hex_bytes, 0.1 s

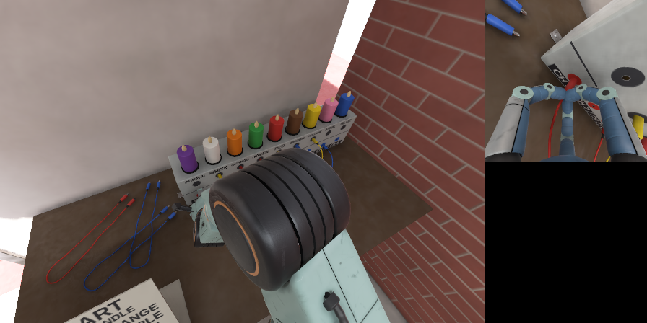R -147 662 349, -26 67 70, 70 -37 61, 0, tips 0 -9 134, 4 3 132, -8 7 135. Base. Head 30 51. Camera 714, 0 78 63, 100 0 0

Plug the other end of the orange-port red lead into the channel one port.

8067FF805800800800EF08007CE82083382182D7CD81A834800800800800800
